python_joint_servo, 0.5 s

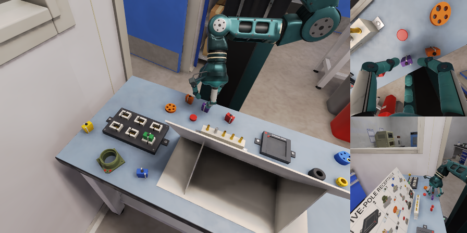R joints 73 -37 122 39 -94 78, 166 -44 65, 0 0 -100, -88 -48 0, 47, tips 0 -32 152, 27 16 152, -27 16 153. Torso joints 811. Base. Camera 678 10 547, -60 -20 -77, -40 91 7
arm.servo_j([1.277, -0.644, 2.136, 0.683, -1.639, 1.366])
arm.gripper.move(0.047)
arm.move_thumb(0.000, -0.032, 0.152)
arm.move_index(0.027, 0.016, 0.152)
arm.move_middle(-0.027, 0.016, 0.153)
torso.move(0.811)
base.move(0.000, 0.000, 0.000)

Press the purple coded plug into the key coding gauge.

arm.servo_j([1.250, -0.625, 2.024, 0.687, -1.545, 1.334])
arm.gripper.move(0.013)
arm.move_thumb(0.000, -0.013, 0.152)
arm.move_index(0.012, 0.007, 0.153)
arm.move_middle(-0.011, 0.006, 0.153)
